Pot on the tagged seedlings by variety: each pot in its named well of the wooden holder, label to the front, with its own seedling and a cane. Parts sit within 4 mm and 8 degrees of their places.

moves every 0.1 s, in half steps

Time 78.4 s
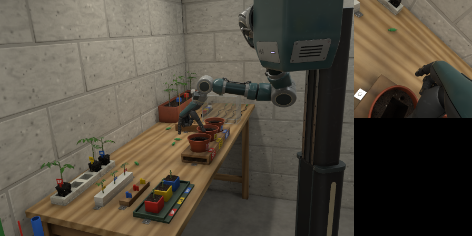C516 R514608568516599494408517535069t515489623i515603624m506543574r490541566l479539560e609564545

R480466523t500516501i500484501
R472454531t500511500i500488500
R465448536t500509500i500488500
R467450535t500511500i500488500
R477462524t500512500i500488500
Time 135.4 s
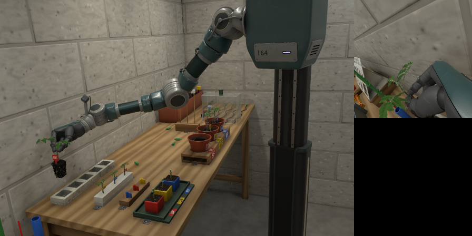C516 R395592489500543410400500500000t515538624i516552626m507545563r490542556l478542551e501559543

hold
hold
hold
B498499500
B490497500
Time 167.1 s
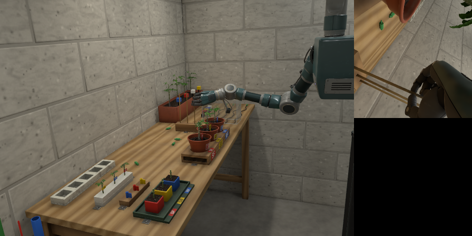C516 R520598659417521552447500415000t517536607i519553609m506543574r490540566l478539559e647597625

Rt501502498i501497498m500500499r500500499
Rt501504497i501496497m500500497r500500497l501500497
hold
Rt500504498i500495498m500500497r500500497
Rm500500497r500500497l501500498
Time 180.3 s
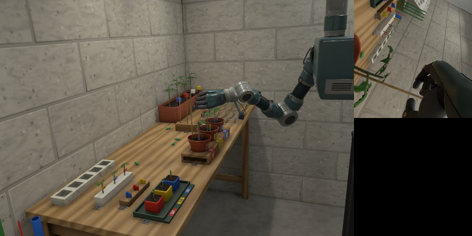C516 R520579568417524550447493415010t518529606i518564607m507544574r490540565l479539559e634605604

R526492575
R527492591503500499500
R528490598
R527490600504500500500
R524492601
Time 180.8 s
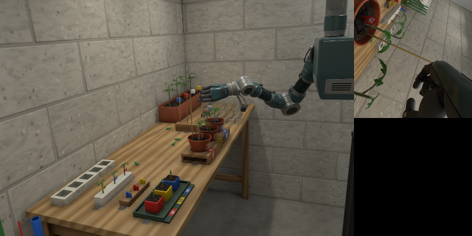C516 R527577593417523550447495415010t518529606i518564607m507544574r490540566l479539559e646596626

R519494603504502500500
R508496602
R496500603504500500500
R486504602
R478506600503500499500
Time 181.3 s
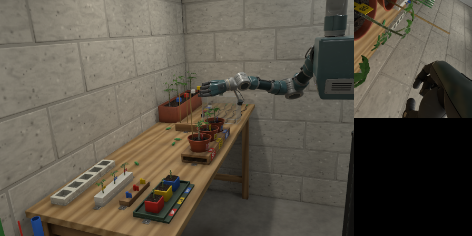C516 R528577622417522551447497415010t518529606i518564607m507544574r490540566l479539559e657580643

R472508598503500499500
R471510600504500500500
R473512596
R473516591
R478532576503502499500
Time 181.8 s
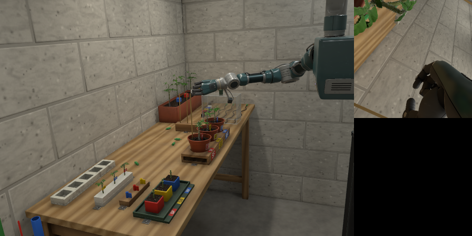C516 R520581649417521551447500415010t518529606i518564607m507544574r490540566l479539559e654560653

R483550558
R488562534e465474503
R491562518e470494497
R497552505e478508494
R499534497e485506495
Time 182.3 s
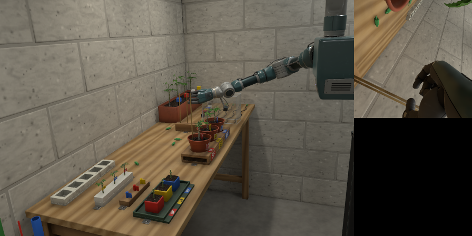C516 R517595660417521552447501415010t518529606i518564607m507544574r490540566l479539559e646555653

R502514496
hold
R502500496
hold
R500498496
R496498500
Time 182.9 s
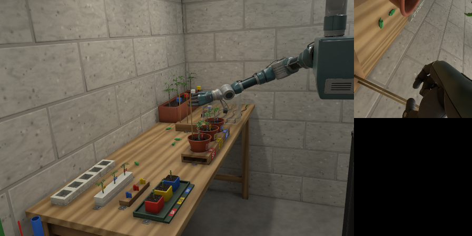C516 R516598660417521552447501415010t518529606i518564607m507544574r490540566l479539559e646555653

R490496506
R481496511
R474498516
R478498514
R485498508
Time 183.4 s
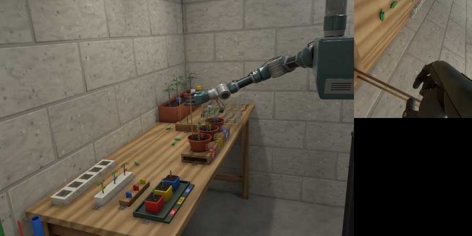C516 R511597664417521552447501415010t518529606i518564607m507544574r490540566l479539559e639552652

R492498503
R498498499
hold
hold
Rt500502500i500498500
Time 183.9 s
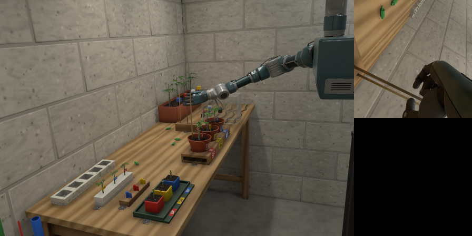C516 R510597665417521552447501415010t518529606i518564607m507544574r490540566l479539559e637552652

Rt500505500i500496501
Ri500496501
Ri501495500
Rt500502500i501495500
Rt500502500i501495500
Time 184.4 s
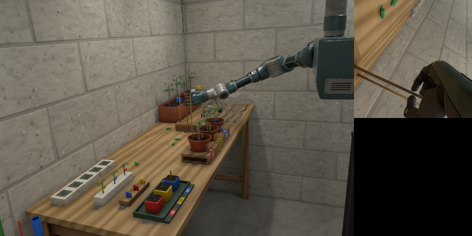C516 R510597665417521552447501415001t518534606i519557608m507544574r490540566l479539559e637552652

Rt500502500i500495500
Rt500503500i500495500
Rt500503500i500496500
Rt500499499i500499499
Rt500501498i501497498m499500499r500500499l500500499
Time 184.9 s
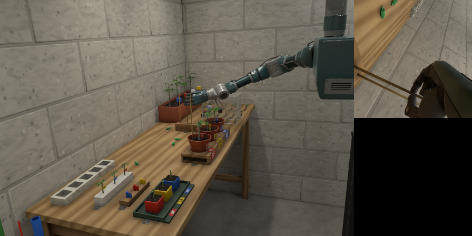C516 R510597665417521552447501415000t518535606i519553608m507544574r490540566l479539559e637552652

Rt500503497i501496497m500500497r500500497l501500497
hold
Rt500505499i500496498m500500497r500500497l501501497
Rm500500497r500500497l501500498
Rm500500497l500500498
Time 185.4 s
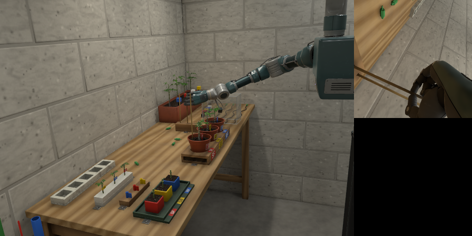C516 R510597665417521552447501415000t517537606i519552608m507544569r490540561l479540555e637552652

Rt501504498i501496498m500500497r500500497l500500498
R502496496
R501490498m500500497r500501497l500501498
R500478500
R499460502m500500497l500501498
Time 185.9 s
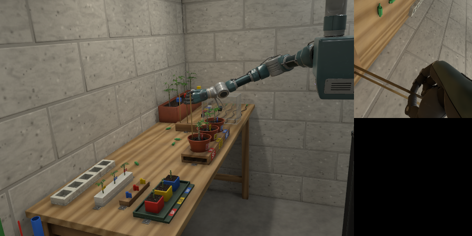C516 R510594666417521552447501415000t518537606i519552608m507544565r491541558l479541552e637550652

R496442503m500501498r499501499
R499430497
R503424488
R508436466r500501499l500501499
R513452442
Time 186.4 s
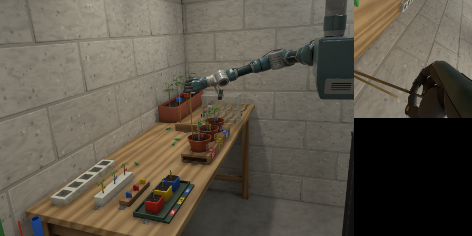C516 R510577662418521553446501416000t518537606i519552608m507545563r490542556l478542551e641542655

R517466424500498500500
R521472417
R521474408
R524472401
R526472397502500501500
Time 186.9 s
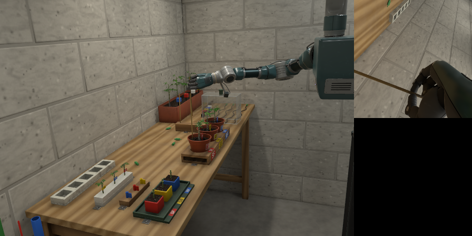C516 R515570638417521552447501415000t518537606i519552608m507545563r490542556l478542551e647558653

R527478395
R527486395
R529492396
R528496398
R528498402
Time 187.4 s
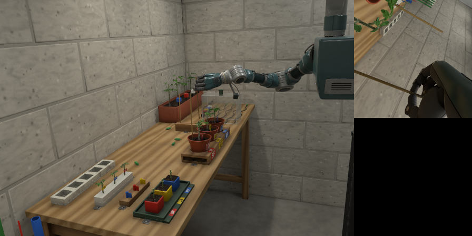C516 R523567611417520552447501415000t518537606i519552608m507545563r490542556l478542551e645572646

R523504418
R517514439
R510522461
R507524481
R503520495
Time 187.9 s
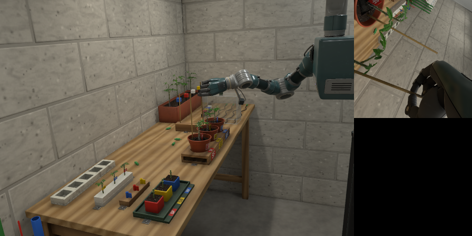C516 R526572599417520552447501415000t518537606i519552608m507545563r490542556l478542551e643580640

hold
hold
hold
R498504499495500502500
R496510503489500504500
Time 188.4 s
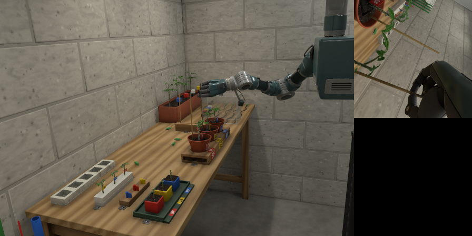C516 R525573600417521552447498415000t518537606i519552608m507545563r490542556l478542551e643581639

R496512503488500503500
R496512503489500504500
R499506502494500504500
hold
hold
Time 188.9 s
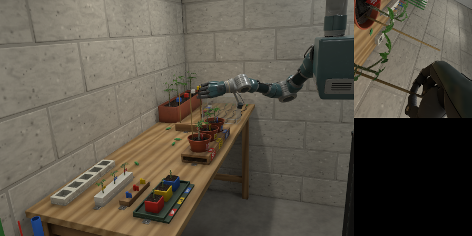C516 R525575601416523550447491416000t518537606i519552608m507545563r490542556l478542551e646584638

hold
R499506497500500500500
R499512497
R502516496
R504518497
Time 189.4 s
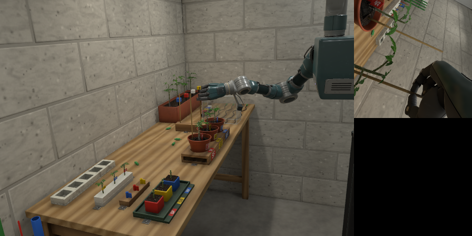C516 R525578600416523550447491415000t518537606i519552608m507545563r490542556l478542551e646585637

R501518498
R501514498
R501510498
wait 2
Rt501502500r500501500
Rt500501500i500499499
Rt500499500i500501500r500499500
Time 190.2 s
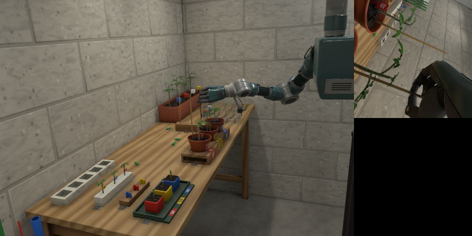C516 R525581601416523550447491416000t517536606i519553608m507545563r490543556l478542551e647586636

Rr500499500
Rt500498500i500502500
Rt500497500i500502500
Rt500494501i499507500m500500502r500500501l500499501
Rt500492501i499510499m500499505r500498503l501497503
Rt500496501m500500506r500499506l500499504
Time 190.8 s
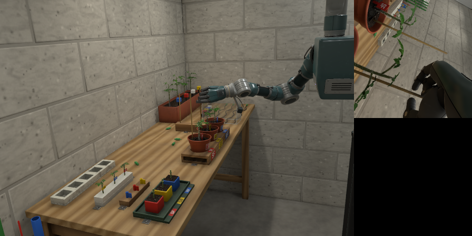C516 R525581601416523550447491416010t517529607i518562607m507544567r490540558l478540553e647586636

Rt500499500i499505500m500500506r500499504l500499503
R502498496m500500505r500500503l500499505
R509498491m500499504r500500502
R520496487r500500502l501500504
R531494486497500501500m500500502r500500502l501500502
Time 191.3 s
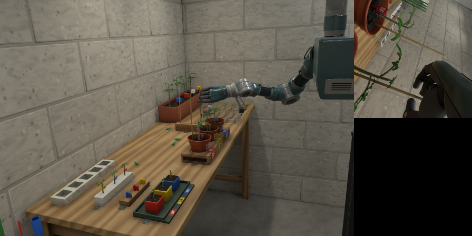C516 R527580599416523550447491416010t517529607i518565608m507543573r490540563l479539559e649587636

R540492491r500500502
R537488511500500500500r500500502
R528482538503500499500
R519480565503500499500
R513478582504500500500
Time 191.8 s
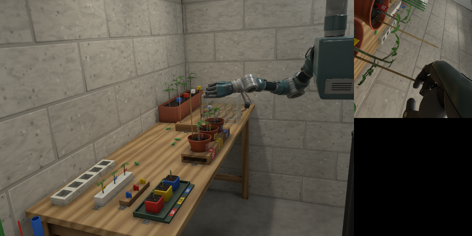C516 R535577609416523550447491415011t517529607i518565608m507544574r490540565l479539559e658580642

R499480593505500498500
R483486594505500498500
R466494592505502498500
R454500589505502498500
R449500586505500498500
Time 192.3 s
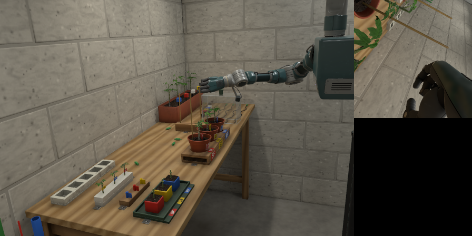C516 R527575635417522551447497415011t517529607i518565608m507544574r490540565l479539559e659564652

R450502584
R450504584503500499500
R451508583503500499500
R455522574503500499500
R460538558503502499500
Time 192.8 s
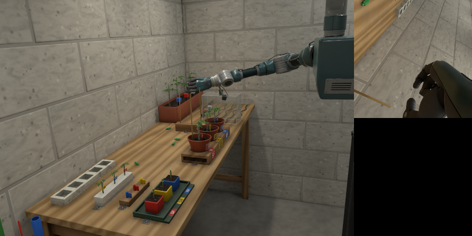C516 R514579658417521552447499415011t517529607i518565608m507544574r490540565l479539559e648549655

R468554538
R475564523
R480564514
R485560508
R489546504
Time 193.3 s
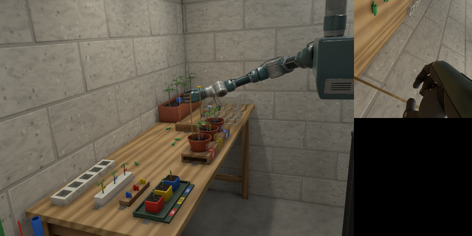C516 R507595664417521552447500415011t517529607i518565608m507544574r490540565l479539559e637553651

R495526502
R499510497
R502502496
hold
hold
R496498505502500501500
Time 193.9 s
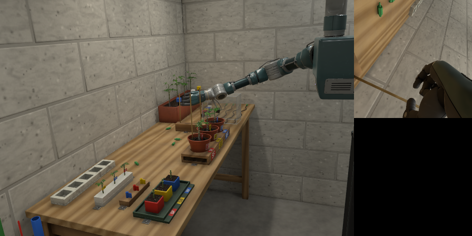C516 R506597664417521552447500416011t517529607i518565608m507544574r490540565l479539559e635555650

R490498511
R481498515
R476498517503500499500
R477496515
R484498510
